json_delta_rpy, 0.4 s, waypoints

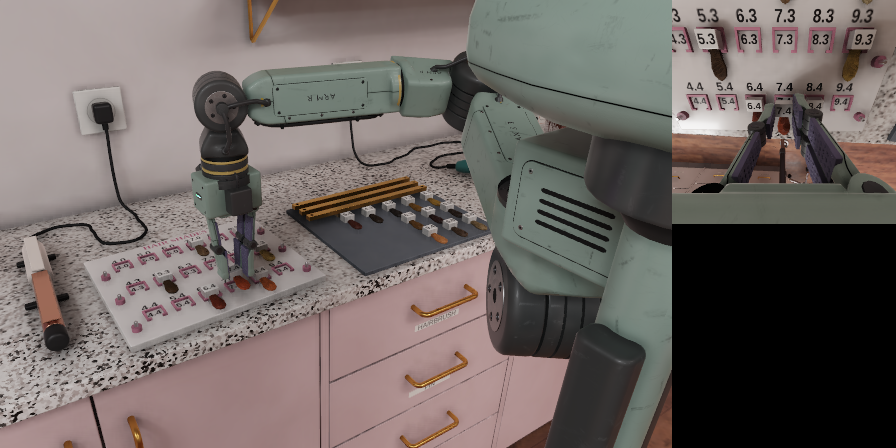R 660 133 54, 0 1 -100, 0 -100 -1, 21. Base. Camera 0 416 476, 73 -52 -45, -58 -82 1

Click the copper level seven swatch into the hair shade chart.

{"arm": {"position": {"x": -1.3, "y": -0.8, "z": -20.3}, "rotation": {"roll": -0.5, "pitch": 0.2, "yaw": 0.0}, "grip": 0.10}, "base": {"forward": -0.1, "left": -0.1, "turn_left": 0.0}}
